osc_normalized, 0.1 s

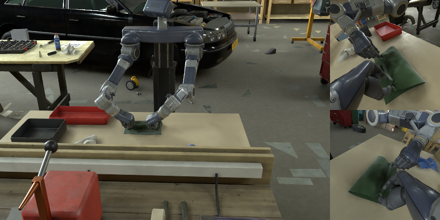R 508 -176 854, -34 1 -94, 3 100 -1, 11, tips 15 28 124, 15 65 125, 7 43 74, -10 40 66, -21 40 59. L 520 -25 855, -32 1 -95, 3 100 0, 11, tips 15 -28 125, 15 -65 126, 7 -43 74, -10 -40 66, -22 -39 60. Base. Camera 2168 138 1744, -90 -5 -43, -5 100 -1

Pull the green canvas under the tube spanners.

[0.003, -0.012, 0.030, -0.008, -0.053, -0.021, 0.77, 0.000, 0.000, 0.000, 0.000, 0.000, 0.000, 0.000, 0.000, 0.000, 0.000, 0.000, 0.000, 0.000, 0.000, 0.000, 0.010, 0.022, 0.029, 0.002, -0.042, 0.021, 0.77, 0.000, 0.000, 0.000, 0.000, 0.000, 0.000, 0.000, 0.000, 0.000, 0.000, 0.000, 0.000, 0.000, 0.000, 0.000, 0.000, 0.000, 0.000]
